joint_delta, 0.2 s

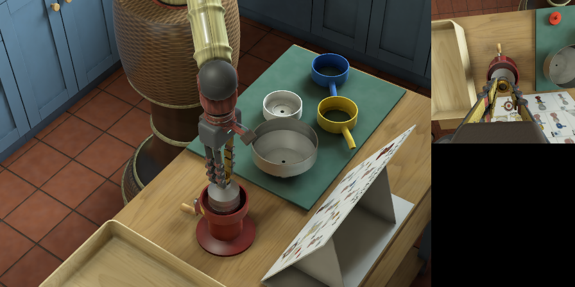R joints 36 41 17 62 0 59 139, 630 -434 225, 0 0 -100, -9 100 0, 29. Torso joints 246. Camera 1427 -1200 1444, -51 48 -71, 71 70 -4

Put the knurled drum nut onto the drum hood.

R499505499495500505771513
